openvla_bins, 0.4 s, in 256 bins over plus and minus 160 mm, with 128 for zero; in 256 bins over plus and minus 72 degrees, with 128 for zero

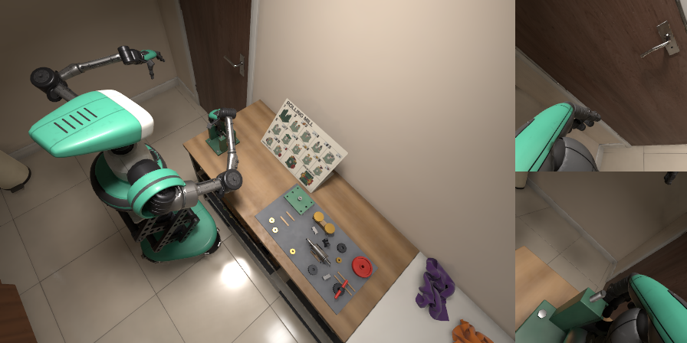R -229 -250 1345, -4 43 90, -69 -66 29, 28, tips 15 26 125, 21 69 126, 4 69 126, -13 103 123, -27 95 107. L -535 -552 1293, -1 28 96, -36 90 -26, 96, tips 15 12 123, 21 -106 124, 4 -106 125, -13 -107 122, -28 -104 102. Base. Camera 1187, 7 -46 -88

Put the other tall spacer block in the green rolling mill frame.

130 120 113 128 128 128 76 128 128 128 128 127 128 128 128 128 128 124 127 128 123 130 128 128 128 128 128 128 255 128 128 128 128 128 128 128 128 128 128 128 128 128 128 128 128 128 128
